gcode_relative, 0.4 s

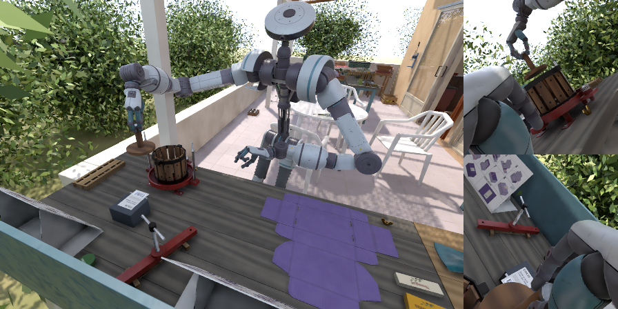R 771 -301 353, 4 4 -100, 63 78 5, 18, tips 21 38 153, 30 72 154, 6 80 154. L 329 -34 80, 58 -39 -71, -59 40 -70, 23, tips 21 -28 153, 22 -89 155, 9 -54 93. Base. Camera 1170 630 743, -65 -57 -49, -67 74 4

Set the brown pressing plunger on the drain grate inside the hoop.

T1 G91 G1 X-76.6 Y31.4 Z27.2 A0.0 B0.0 C0.0 S2.9
T2 G91 G1 X0.0 Y0.0 Z0.0 A0.0 B0.0 C0.0 S23.4
